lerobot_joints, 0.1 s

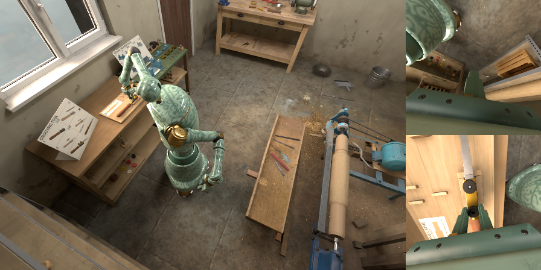R joints 15 127 -64 113 136 -34 122, 233 -586 833, 0 1 -100, -67 75 1, 23. L joints -52 0 67 120 117 -98 -57, 67 456 747, 45 -25 -86, 51 86 1, 0. Torso joints 238. Base. Camera 295 927 2059, -29 -53 -80, -88 48 0
{"right_j1.pos": 15.4, "right_j2.pos": 127.4, "right_j3.pos": -64.4, "right_j4.pos": 113.0, "right_j5.pos": 136.3, "right_j6.pos": -34.1, "right_j7.pos": 122.4, "right_grip.pos": 21, "left_j1.pos": -51.5, "left_j2.pos": -0.4, "left_j3.pos": 66.5, "left_j4.pos": 120.4, "left_j5.pos": 116.6, "left_j6.pos": -98.3, "left_j7.pos": -57.3, "left_grip.pos": 0, "t1.pos": 237.9, "forward.pos": 0.0, "left.pos": 0.0, "turn_left.pos": 0.0}

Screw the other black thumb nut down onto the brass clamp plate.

{"right_j1.pos": 7.3, "right_j2.pos": 130.1, "right_j3.pos": -62.2, "right_j4.pos": 113.2, "right_j5.pos": 145.4, "right_j6.pos": -28.9, "right_j7.pos": 141.8, "right_grip.pos": 0, "left_j1.pos": -51.6, "left_j2.pos": -0.4, "left_j3.pos": 66.5, "left_j4.pos": 120.4, "left_j5.pos": 116.6, "left_j6.pos": -98.3, "left_j7.pos": -57.3, "left_grip.pos": 0, "t1.pos": 237.9, "forward.pos": 0.1, "left.pos": -0.1, "turn_left.pos": 0.0}
